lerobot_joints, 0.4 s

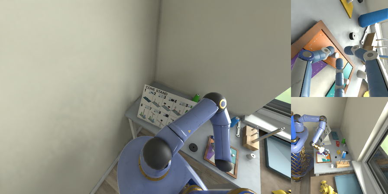R joints -92 -73 136 121 -39 -82 90, -135 -468 40, 11 -79 -60, -77 -45 45, 24, tips 0 -21 146, 17 10 146, -17 10 147. Torso joints 551. Base. Camera 1 103 822, 52 -40 -76, -62 -79 0
{"j1.pos": -92.1, "j2.pos": -73.2, "j3.pos": 135.6, "j4.pos": 121.1, "j5.pos": -39.1, "j6.pos": -81.8, "j7.pos": 90.4, "grip.pos": 17, "thumb_x.pos": 0.0, "thumb_y.pos": -20.5, "thumb_z.pos": 146.4, "index_x.pos": 17.2, "index_y.pos": 10.0, "index_z.pos": 146.2, "middle_x.pos": -17.3, "middle_y.pos": 10.0, "middle_z.pos": 146.5, "t1.pos": 550.9, "forward.pos": 0.0, "left.pos": 0.0, "turn_left.pos": 0.0}

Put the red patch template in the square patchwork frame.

{"j1.pos": -96.4, "j2.pos": -68.4, "j3.pos": 130.3, "j4.pos": 122.1, "j5.pos": -49.9, "j6.pos": -85.3, "j7.pos": 90.9, "grip.pos": 17, "thumb_x.pos": 0.0, "thumb_y.pos": -20.0, "thumb_z.pos": 146.4, "index_x.pos": 17.1, "index_y.pos": 10.3, "index_z.pos": 145.8, "middle_x.pos": -17.6, "middle_y.pos": 10.1, "middle_z.pos": 146.7, "t1.pos": 550.8, "forward.pos": 0.1, "left.pos": -0.1, "turn_left.pos": 0.0}
